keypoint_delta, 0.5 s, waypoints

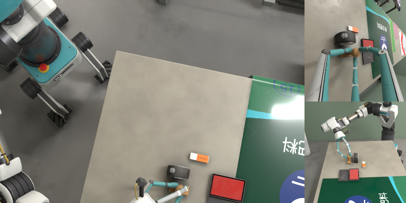R 94 1228 -59, 68 68 27, 64 -36 -68, 26, tips 0 -18 199, 17 9 199, -18 10 199. Camera 1292, 1 98 17, 100 -1 0

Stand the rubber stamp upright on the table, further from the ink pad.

R500470500510495490491506510t500511497i483491494m516491494
